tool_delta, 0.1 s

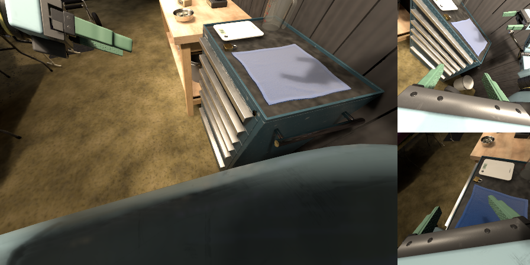R 269 67 391, -54 66 52, 67 -4 74, 110. L -157 138 283, 79 52 33, 58 -44 -68, 90. Camera 436, 0 86 52, 100 0 0

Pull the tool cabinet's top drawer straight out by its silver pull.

R500500500 L490490540490502484496
